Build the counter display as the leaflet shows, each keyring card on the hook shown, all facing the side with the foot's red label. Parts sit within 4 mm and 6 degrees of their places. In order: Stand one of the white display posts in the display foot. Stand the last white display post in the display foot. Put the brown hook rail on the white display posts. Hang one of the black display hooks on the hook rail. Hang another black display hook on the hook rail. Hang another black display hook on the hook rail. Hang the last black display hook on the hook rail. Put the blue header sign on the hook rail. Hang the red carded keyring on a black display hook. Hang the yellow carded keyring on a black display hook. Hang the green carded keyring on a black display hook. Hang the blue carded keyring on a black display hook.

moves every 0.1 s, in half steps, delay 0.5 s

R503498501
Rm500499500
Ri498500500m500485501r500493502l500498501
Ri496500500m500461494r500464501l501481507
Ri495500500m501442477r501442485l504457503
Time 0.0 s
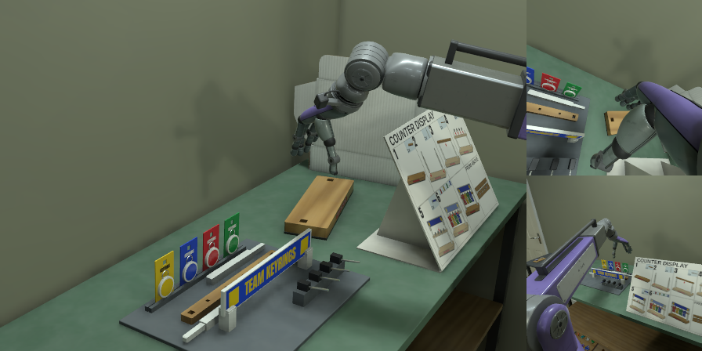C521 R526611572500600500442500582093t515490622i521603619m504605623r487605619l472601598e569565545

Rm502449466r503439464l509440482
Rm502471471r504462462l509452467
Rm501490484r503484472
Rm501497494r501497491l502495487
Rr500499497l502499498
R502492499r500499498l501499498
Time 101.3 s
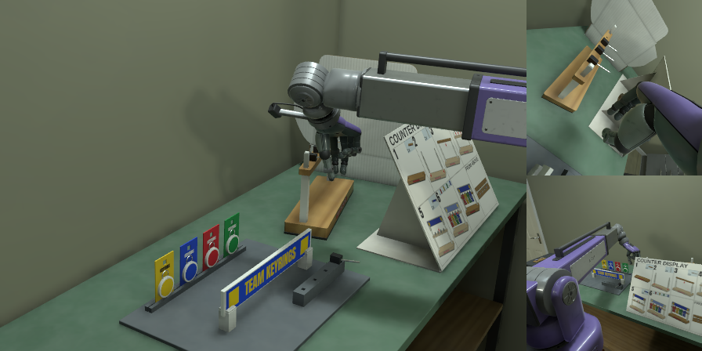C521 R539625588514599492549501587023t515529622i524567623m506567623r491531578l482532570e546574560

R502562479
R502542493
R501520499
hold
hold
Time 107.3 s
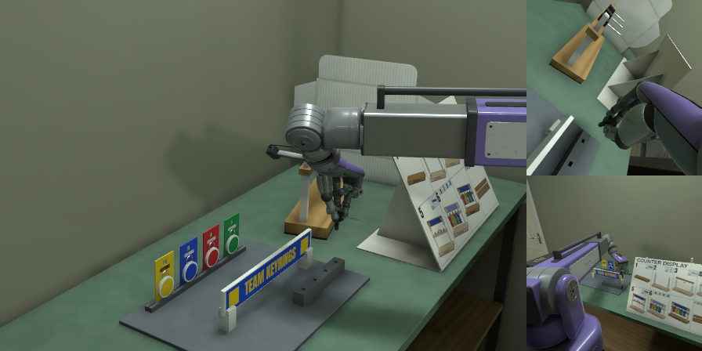C521 R539636573515598491554500584010t516535622i524561623m506559623r492528565l483531556e545586545

R507448605501488501500
R507450605501488501500
R507454605501490501500
R507456608501488501500
R506462610501488501500
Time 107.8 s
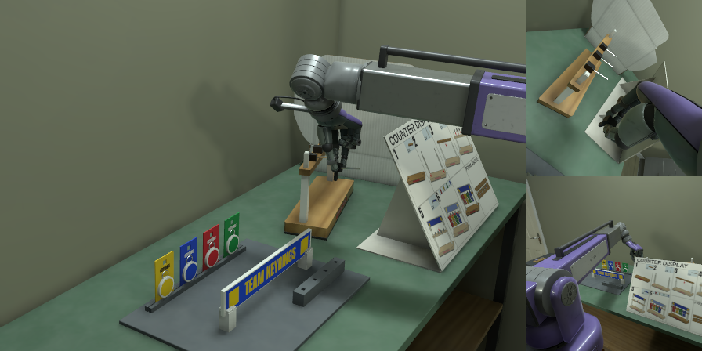C521 R540619600515598491545501589010t516535622i524561623m506559623r492528565l483531556e547570569

R505466612503488500500
R504476613503488500500
R505486612501488501500t499508497m500493497r500500498
R506504613501488501500
R506520610501488501500
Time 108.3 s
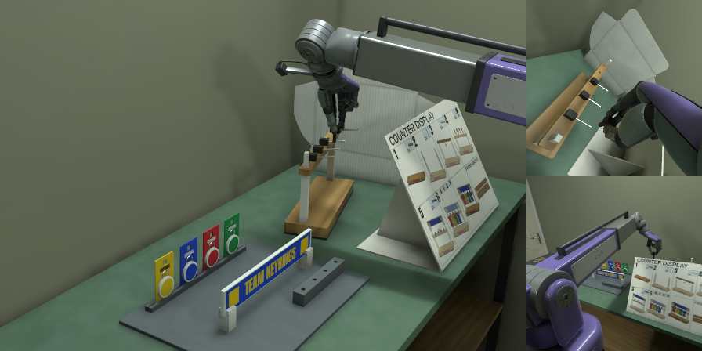C521 R541608625515598492537502593010t516535622i524561623m506559623r492528565l483531556e548561586

R505540598501490501500
R504554579501492501500
R503552547501494501500
R502544520
R501524501
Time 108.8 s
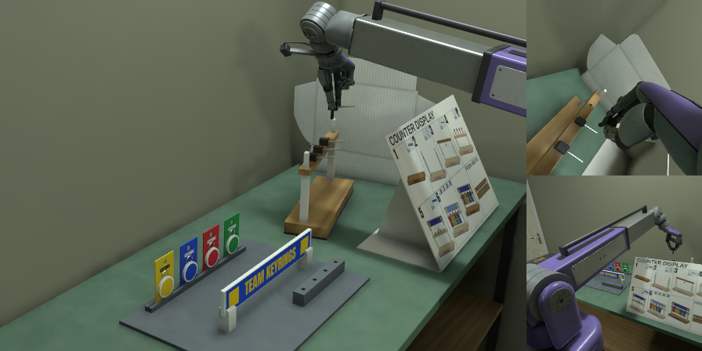C521 R543606657516598494526502597010t515535622i523561622m507559623r492528565l483531556e550558616

hold
hold
R501500499
hold
hold
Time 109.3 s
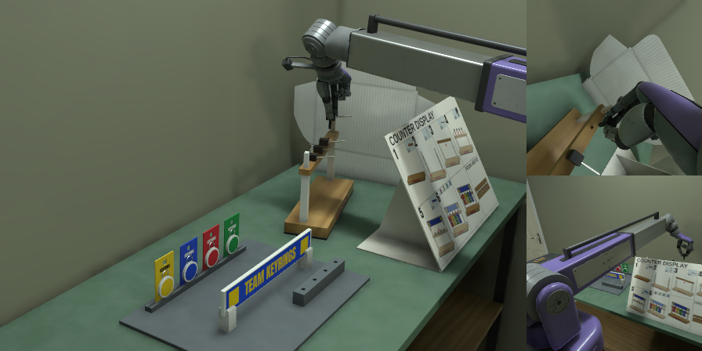C521 R543617668516599495522502598010t515535622i523560622m507559623r492528565l483531556e551567626

hold
R500498497
hold
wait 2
R504506499
R504514499t501509498m499493497
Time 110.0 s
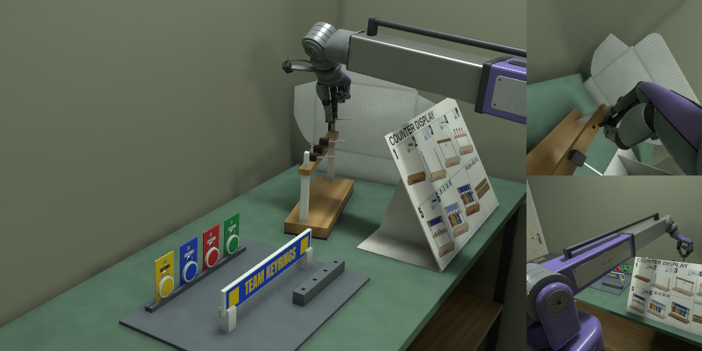C521 R543617668516599495522501598010t515535622i523560622m507559623r492528565l483531556e551568626

R504516499
R503514500
R503510500
R503510500
hold
hold
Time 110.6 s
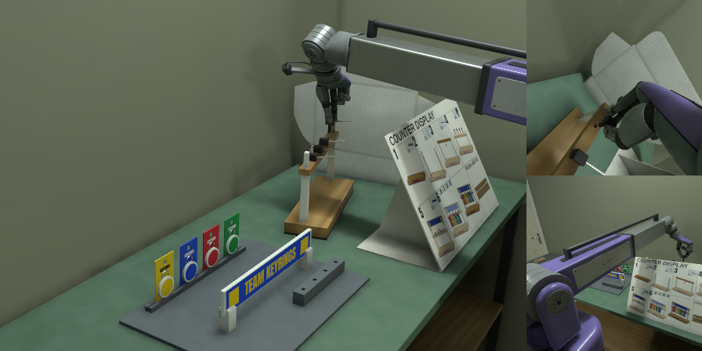C521 R543619668516599495522501598010t515535622i523560622m506559623r492528565l483531556e551570625

hold
R501492499
R501482499
R501476499
R503476500
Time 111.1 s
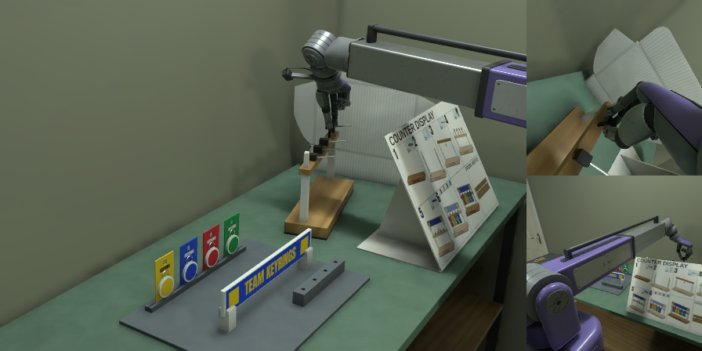C521 R543622668516599495522501598010t516534623i523560622m506558622r492528565l483531556e551572625

R503484500
Rt499509497i500498500
hold
hold
R501506499497498503500
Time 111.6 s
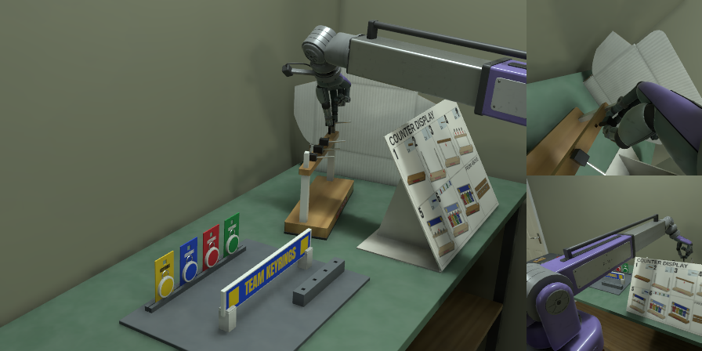C521 R543618668516599495522501598010t516534623i523560622m506558622r492528565l483531556e551569625

R501514499493498504500
R503516500
R503512500497500503500
R503510500
R503508500
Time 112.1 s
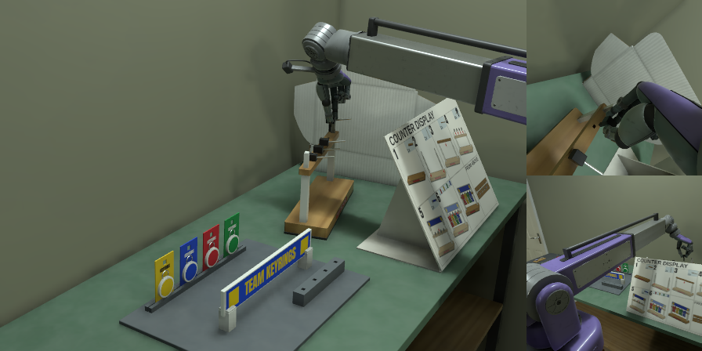C521 R543618668516599495522501598010t515534623i524561623m506558622r492528565l483531556e551568625

hold
R501500499
hold
hold
hold
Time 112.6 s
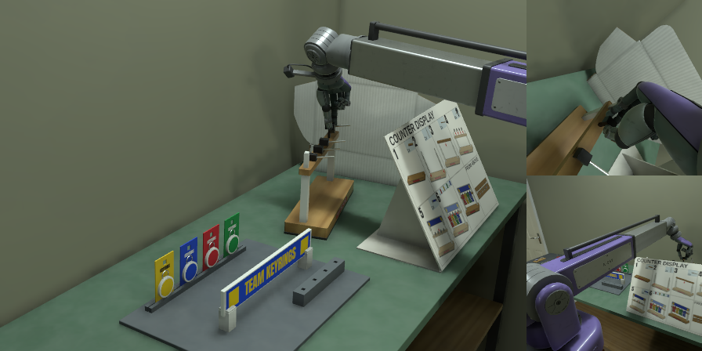C521 R543622668514599492521505598010t515534623i524561622m506558622r492528565l483531556e553571627

R503508500
R503518500
R503522500
R503518500
R503510500
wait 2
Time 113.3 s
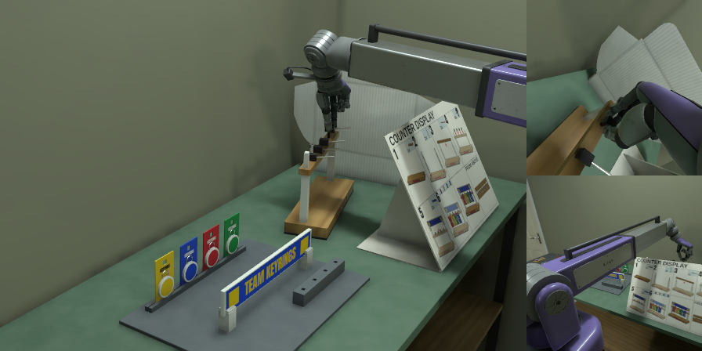C521 R543624668514599492521505598010t515534623i524561622m506558622r492528565l483531556e553572627

hold
Rt499505498i500499500m500497499r500500499
Rt500501500i500499500m500499500r500500499
Rt500499500i500501500m500501500r499500500l500500499
Rr499500500l500500499
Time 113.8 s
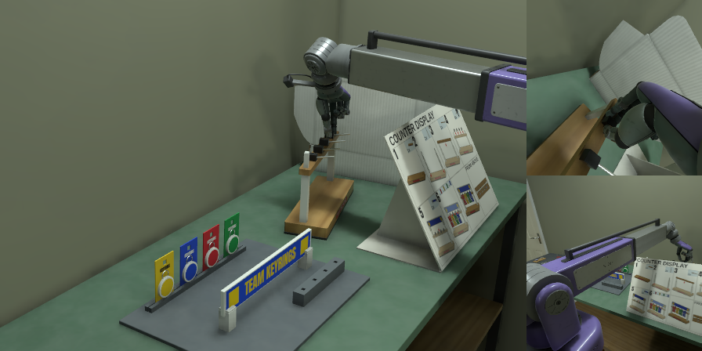C521 R543627668514599492521505598010t515534623i524561622m506558623r492528565l483531556e553576627

Rt500499499i500502500m500501499r500500499l500500501
Rt500499500m500501500r501500500l500500501
Rt500496500i500505500m500505500
Rt500496500m500507500r500500504l500500506
Ri500503500m500505500r499502509l500500509
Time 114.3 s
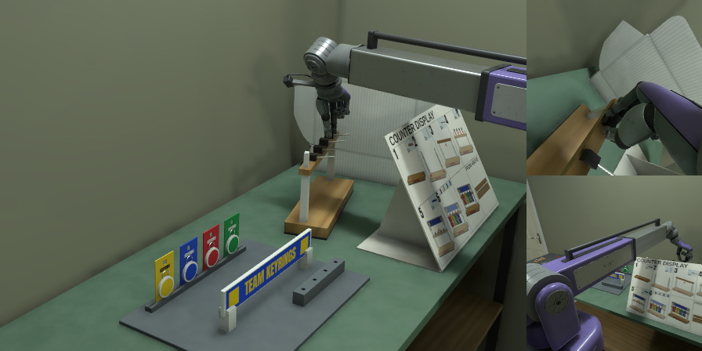C521 R543627668514599492521505598013t515533623i524561623m506559623r492528565l483531556e553576627

Rt500499499l500501510
Rr500501505l500500504
Rr500501503l500501502
Rr500501503l500501502
Rm501501500r500501503l500501505
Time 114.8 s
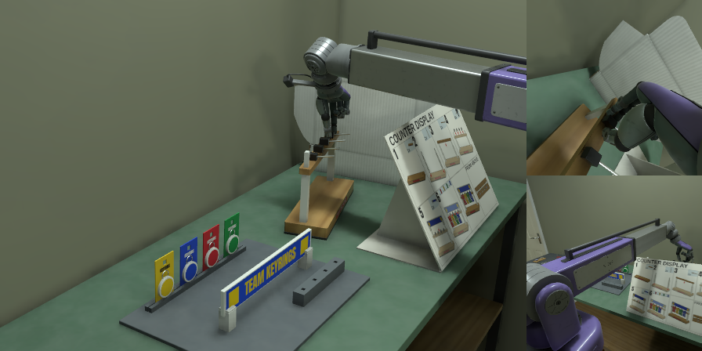C521 R543627668514599492521505598021t515529623i524565623m506565623r492528567l483531559e553576627

hold
Rm501501501l500500502
Rl500500502
R501496499t500501500i500499500m500499500
R501480499t500504499i500498500m499498499l500500501
R501462499t500508498i499496499m499495498r500499496l501500497
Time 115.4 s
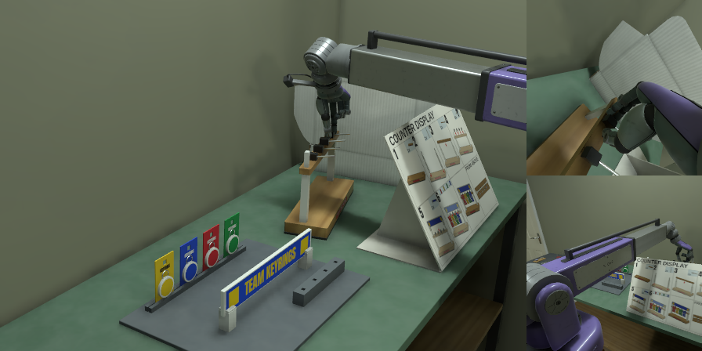C521 R543627668514599492521505598022t515529622i524566623m506566623r492531577l482532569e553576627

R502442493500498500500t500501500i500499500m500499500r499500500l500501500
R499430482500494500500t500498501i500501500
R490432452500486503500m500502501r500501501
R480446422500480503500
R474464401501474504500
R471478392501470504500
R471488392501470504500
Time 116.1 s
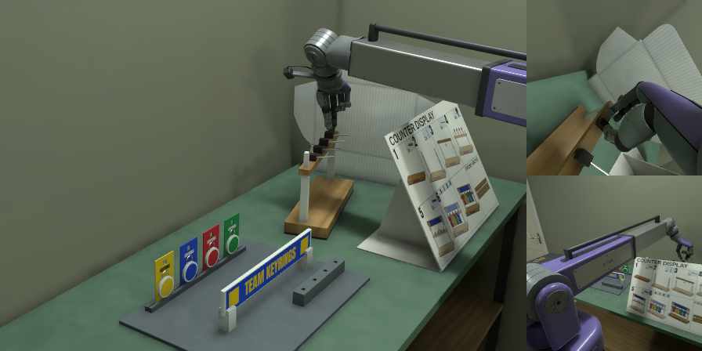C521 R543621667514599492521505598014t515534621i523563622m506563622r492531577l482532569e553570626

R471496392500470503500
R471502392500470503500
R471504392499472504500
R471508392499472504500
R472510393499470504500
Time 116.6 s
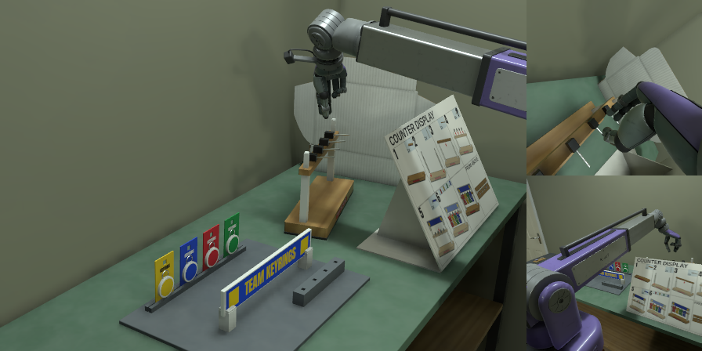C521 R537609648512599495502504600019t515530622i524565623m506565623r492532578l482533570e554560607

R472514393499470504500
R474514392499470504500
R472518393499470504500
R472518393497470506500
R472520396497472506500
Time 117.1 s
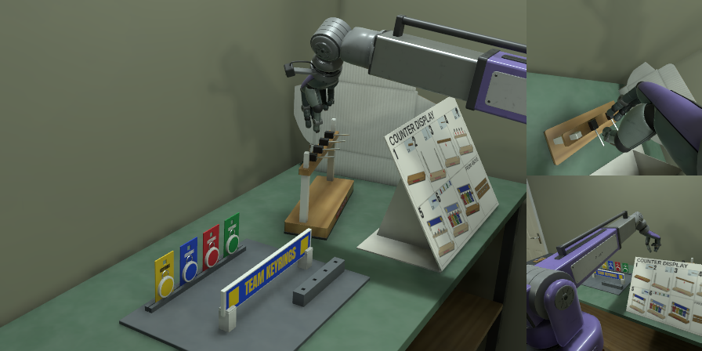C521 R529609621510599499476503597019t515530622i524565623m506565623r492532578l482533570e556561582

R472522396497472506500
R472524396499472504500
R472524396499472504500
R472526396497470506500
R474530401496472504500
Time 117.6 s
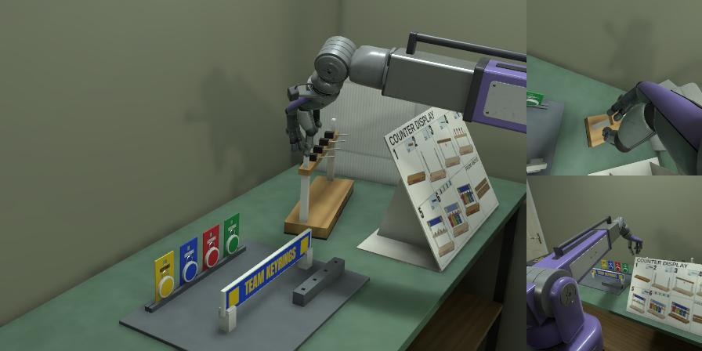C521 R521614593507600501451502587019t515530622i524565623m506565623r492532578l482533570e558565561

R473538403496472504500
R475546408496474504500
R480558422497478503500
R486566442497484503500
R492560469497490503500
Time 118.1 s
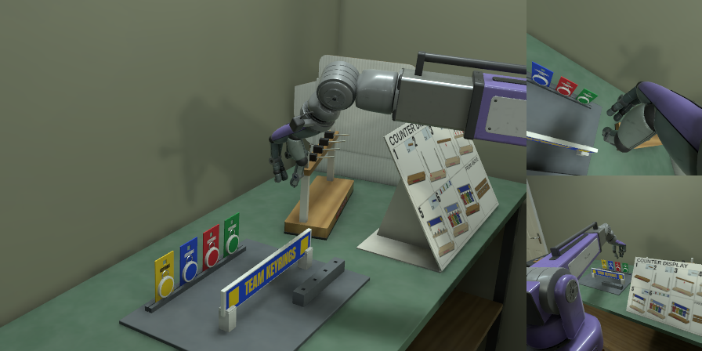C521 R513620566503600502431501572019t515530622i524565623m506565623r492532578l482533570e558571542

R497546489
R501524501
R503508503
hold
hold
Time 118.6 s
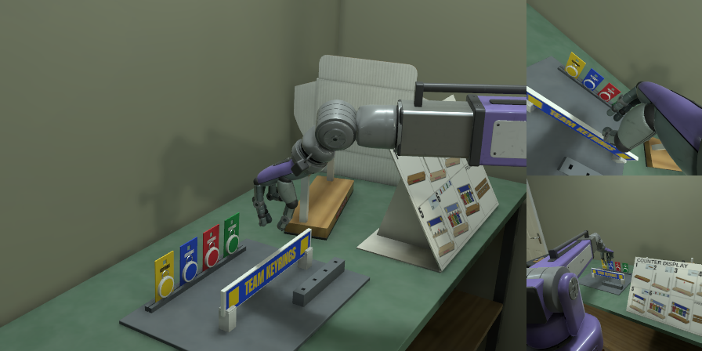C521 R506635544500600500417500556019t515530622i524565623m506565623r492532578l482533570e556585528

hold
hold
R503498503
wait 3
R503512500
R503528500
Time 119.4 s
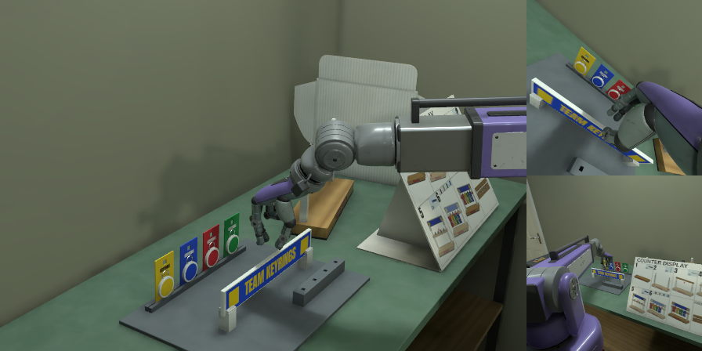C521 R506640543500600500416500555019t515530622i524565623m506565623r492532578l482533570e556588528

R501538501
R501538501
R501532501
R503524500
R503512500
hold
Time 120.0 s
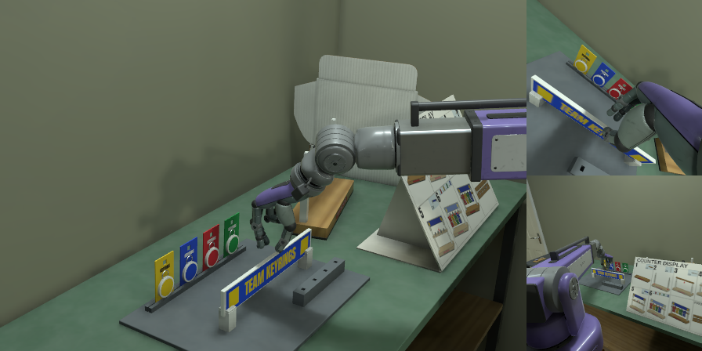C521 R506643543500600500416500555019t515530622i524565623m506565623r492532578l482533570e556590528

hold
hold
Rt500504500i500498500m500496500
Rt500505500i500496500m500495500
Rt500505500m500495500
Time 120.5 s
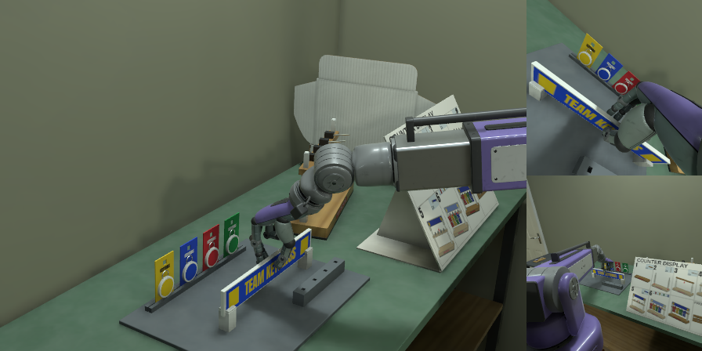C521 R506651543500600500416500555019t515530622i524565623m506565623r492532578l482533570e556596528

Rt500504500i500496499m500495500
Rt500504500i500496499m500495500
Rt500504500m500495500
Rt500499500i500500501m500499500
Rm500500499
hold
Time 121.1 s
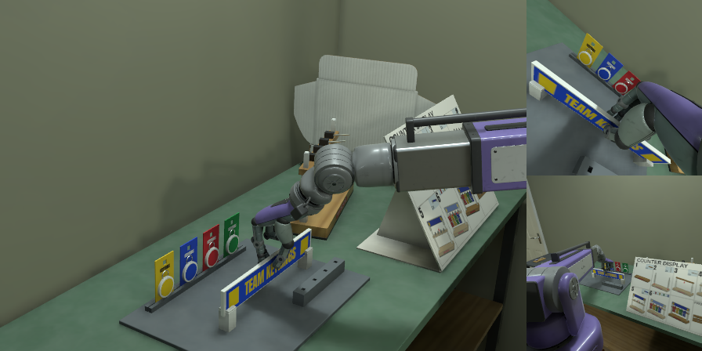C521 R506651543500600500416500555010t515535622i524561623m506560623r492532578l482533570e556596528

Ri500497499
Ri500496499
hold
Ri500504501
Rt500506498m500498499r500499499
Rt501510496i499502500m500496498r500499496l501499498
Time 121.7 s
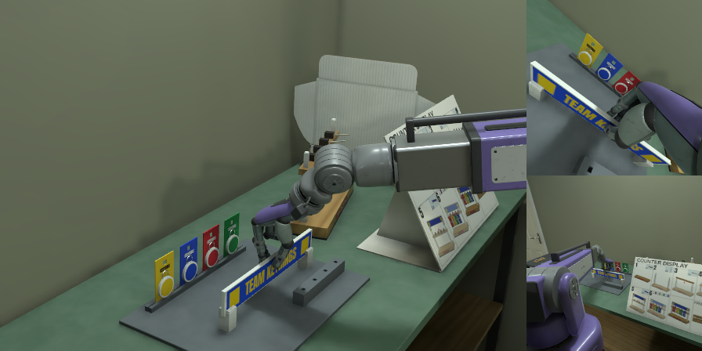C521 R506651543500600500416500555008t515535622i524559622m506558623r492532578l482533570e556596528

Rt501514495i499496499m500493497l501499496
Rt501511496r500499496l502499496
Rm499492497r500499496l502500496
Rt500509497r500499496l502500496
Rr500499496l501499496
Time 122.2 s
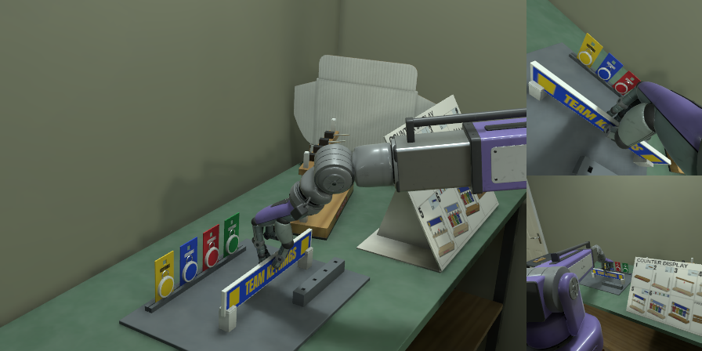C521 R506651543500600500416500555007t515537622i524560622m506558623r492531578l482533570e556596528

Rr500499496l500499496
R501496501r500499496l500499496
R501484501r500499496
R501474501r500499496l501500498
R503470500r500500496l500501498
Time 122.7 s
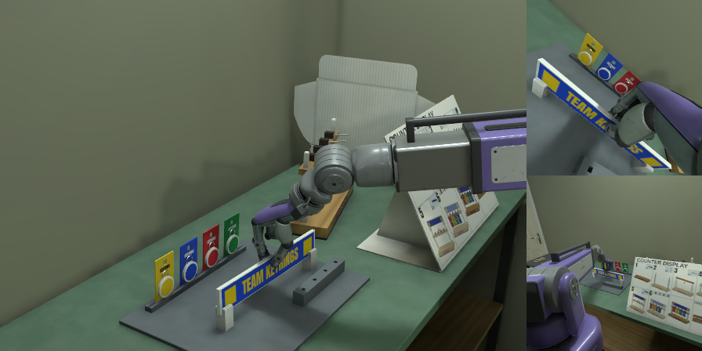C521 R506651543500600500416500555004t516539621i523559622m506557623r492530572l484532563e556596528

R503474500
R503482500
Rr500500497
hold
hold
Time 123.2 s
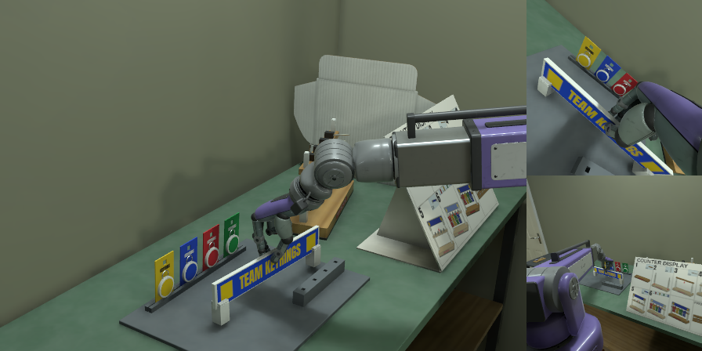C521 R506647543500600500416500555004t516539621i523559622m506556623r492528566l483531557e556593529

R504478507500498500500
R507454516
R511428531500498500500
R515414544500496500500
R519404557500494500500
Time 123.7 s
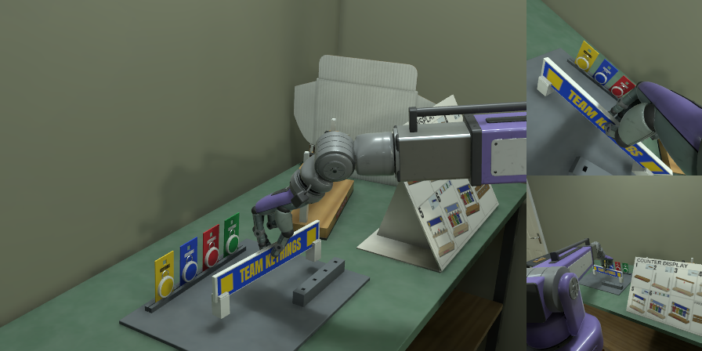C521 R506645543500600500416500555004t516539621i523559622m506556623r492529564l483531556e556592528

R521402565500492500500
R523406573500492500500
R523412578500492500500
R525420584501492501500
R528426590501490501500
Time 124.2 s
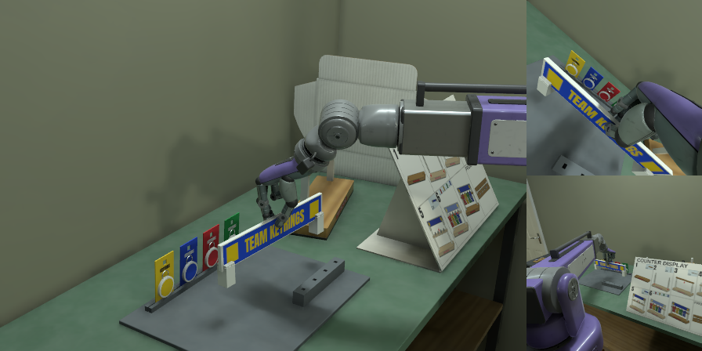C521 R508630550500600500415500553004t516539621i523559622m506556623r492529564l483531556e558582533

R529434597500490500500
R531442601499490501500
R532450605499490501500
R533456607501488501500
R532460608501488501500
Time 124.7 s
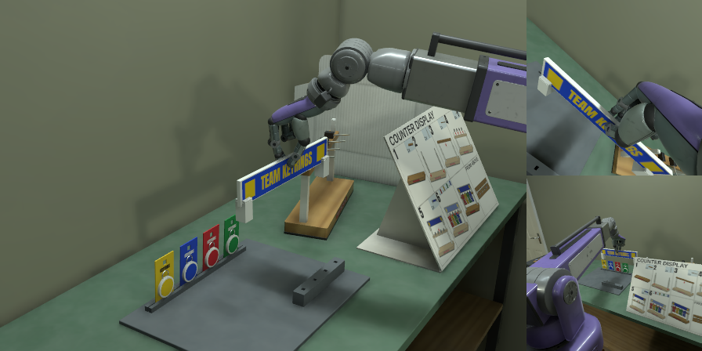C521 R513608569499600500411499546004t516539621i523559622m506556623r492529564l483531556e563563550

R533464610501488501500
R535470611500490500500t499509497
R535474611500490500500
R535478611500488500500
R533484612501488501500
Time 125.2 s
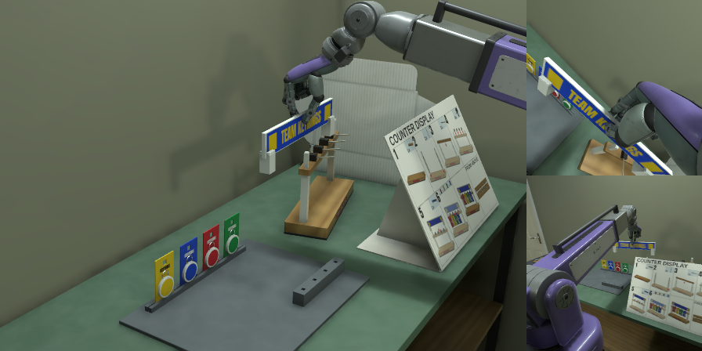C521 R521595595499600500407499537004t516539621i523559622m506556623r492529564l483531556e570551574

R533494612501488501500
R533506610501490501500
R529530591500492500500
R523552567500494500500
R512556536
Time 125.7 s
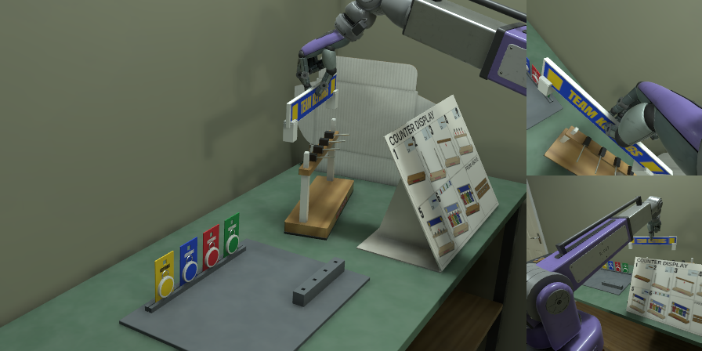C521 R529589624498600499404499527004t516539622i523559622m506556623r492529564l483531556e576545601

R507542513501498501500
R503522500
hold
hold
hold
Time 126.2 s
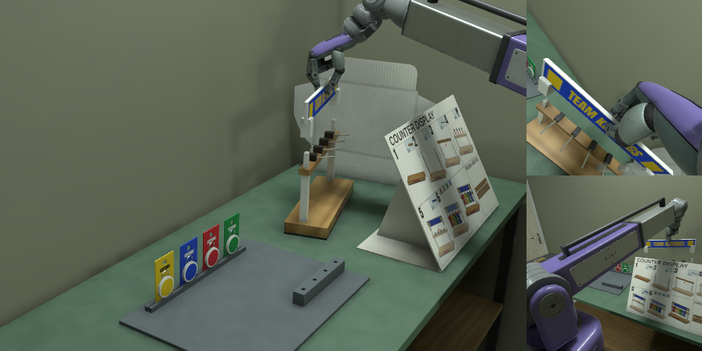C521 R536596647498600499402498519004t516539622i523559622m506556623r492529564l483531556e581549625

hold
R503498497
R501498496
hold
hold
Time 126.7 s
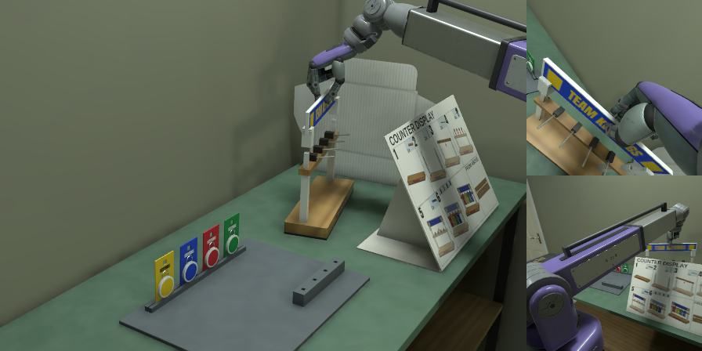C521 R536600647497600499402498519004t516539622i523559622m506556623r492529564l483531556e581555627

hold
R501504499499500499500
R501512499
R501514499
R503512500
R503508500
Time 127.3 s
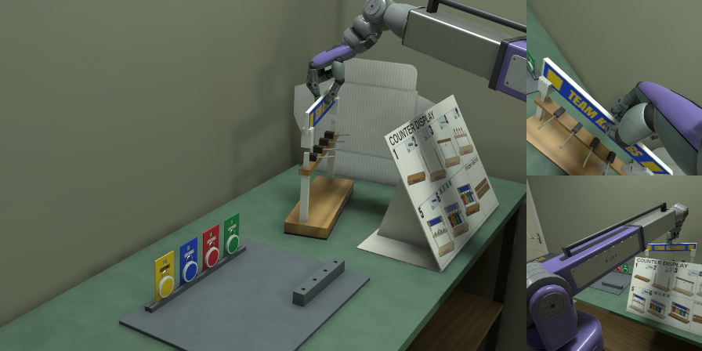C521 R536600647497600499402498519004t516539622i523559622m506556623r492529564l483531556e581555627

R503506500
R501502499
R501500499
hold
hold
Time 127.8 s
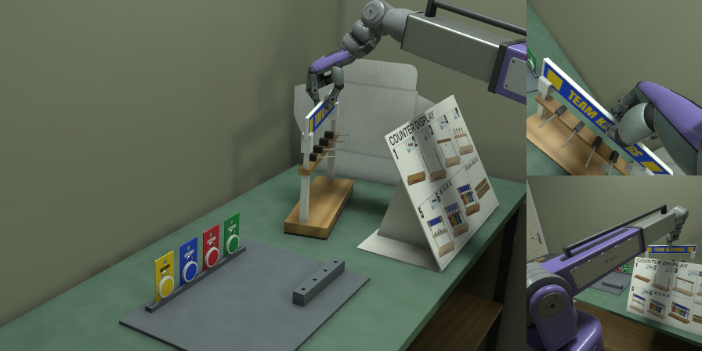C521 R536604647498600499402498519004t516539622i523559622m506556623r492529564l483531556e581557627

hold
R503508500
R503518500
R503528500499500501500
R501528499
R501524499
R501518499t498508497
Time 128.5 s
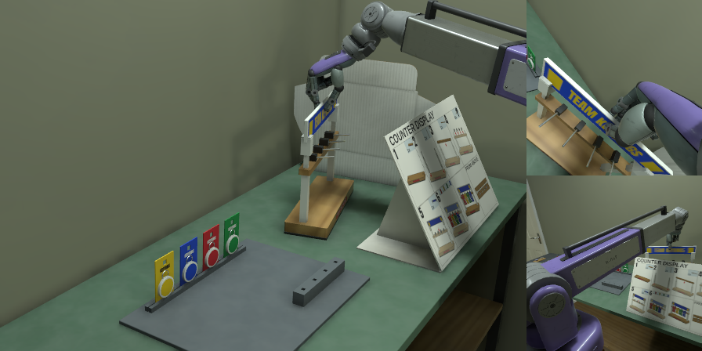C521 R536605647498600499402498519004t516539622i523559622m506556623r492529564l483531556e581558627

R501510499
hold
hold
R503500500t499504499i500498500m500496499r500500499
Rt501500500i501500500m501500500r500500499
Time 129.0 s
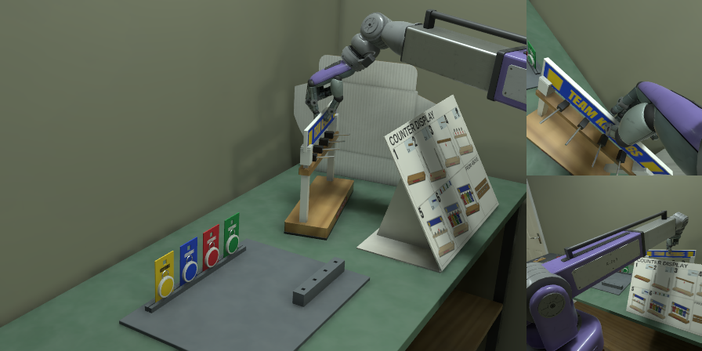C521 R536611647498600498402498519004t516539622i523559622m506556623r492529564l483531556e581564627

Rt500499500i500501500m500501500r499500500
Rr499500500
Rt499499500i499501500m499501500r500500499
Rt500499500i500502500m500502500r500500501l500500501
Rt500494500i500506500m500506500
Rm500506500r500500503l500500507
Rr500502509l500500505
Ri501501500l500500507
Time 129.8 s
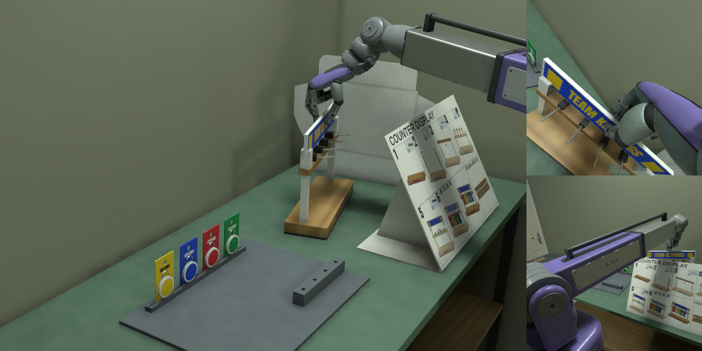C521 R536613647498600498402498519007t516537622i523560622m506558623r492529564l483531556e581565627

Ri501499501r499501505l501500506
Rr499501505l500501508
Rr499501503
Rr500501503l500501502
Rl500501502
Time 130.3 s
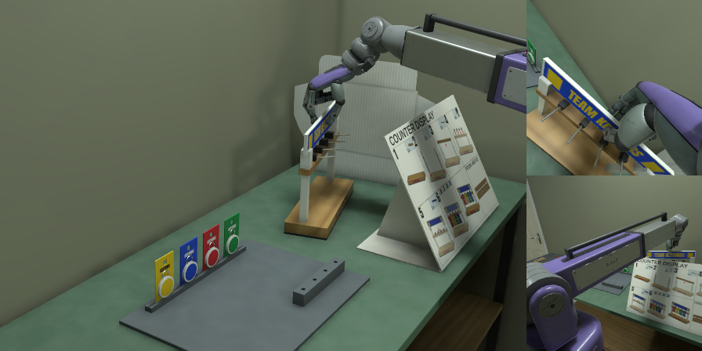C521 R536613647498600498402498519019t515531622i523566622m506564623r492530572l482531562e581565627

R501496499
R501484499
R501472499
R503466500
R503472500
R503482500
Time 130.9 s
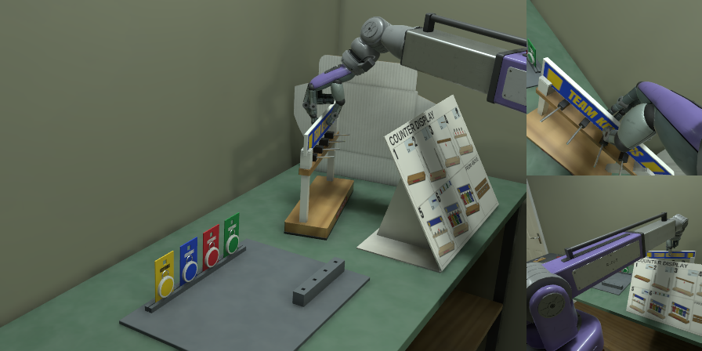C521 R536613647498600498402498519019t515531622i524565623m506564623r491531578l482532570e581565627

R501492499
hold
hold
Rt500499500i500502500
Rt499490502i498512501m499493496
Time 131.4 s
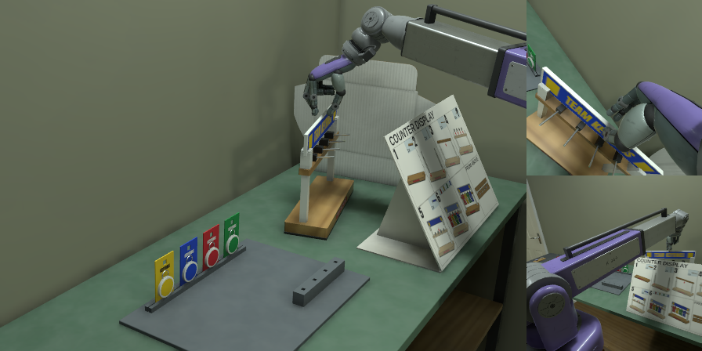C521 R536607647498600498402498519019t515531622i524565623m506564623r491531578l482532570e581560627

Rt499476503i498525500m499482486
Rt500469501i495532496m499479478
Rt501472499i493527495m501481471
Rt500480497m501490481
Rt500489498m501495489
Rm500498494
hold
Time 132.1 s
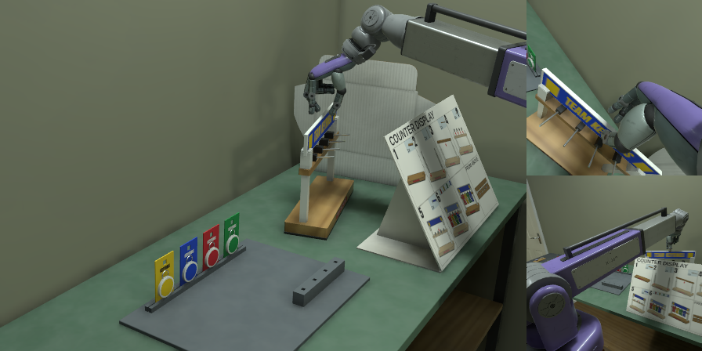C521 R536607647498600498402498519037t514515625i522582624m505552614r491531578l482532570e581560627

R500488494t500503500i499497501m500499497
R493472487500502500500t500507500i499494502
R479458467500504500500t500510500i500491503
R461452443501508499500t500511500i500490503
R446458421501510499500t500511500i500489502
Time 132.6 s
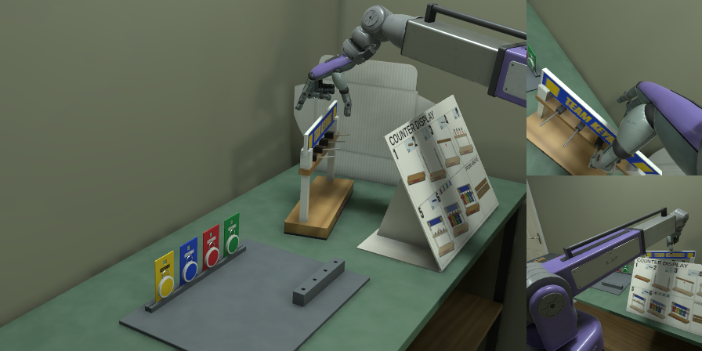C521 R536607647498600498402498519065t515490622i516603619m506537589r491531578l482532570e581560627

R437472408500512500500t500511500i500489502
R434490405500514500500t500510500i500490501
R435508404500514500500t500507500i500491501
R435522404500514500500t500506500i500490500
R435528407500512500500t500505500i500490500
